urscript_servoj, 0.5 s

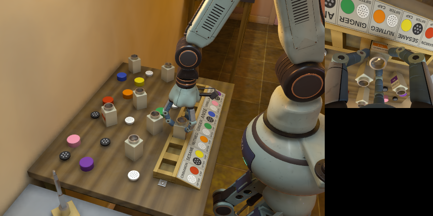R joints 1 10 139 3 25 -64, 298 0 933, 0 2 -100, 50 87 1, 43, tips 0 -28 146, 27 15 146, -26 15 146. Torso joints 289. Base. Camera 351 750 1570, 1 -79 -61, -100 -5 4
servoj([0.0155, 0.1675, 2.4275, 0.0460, 0.4294, -1.1102])
rq_move(177)
set_thumb([0.000, -0.028, 0.146])
set_index([0.027, 0.015, 0.146])
set_middle([-0.026, 0.015, 0.146])
set_torso([0.289])
set_base([0.000, 0.000, 0.0000])

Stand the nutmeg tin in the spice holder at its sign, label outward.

servoj([0.0150, 0.1902, 2.4319, 0.0481, 0.4017, -1.1123])
rq_move(201)
set_thumb([0.000, -0.027, 0.146])
set_index([0.024, 0.014, 0.145])
set_middle([-0.023, 0.014, 0.145])
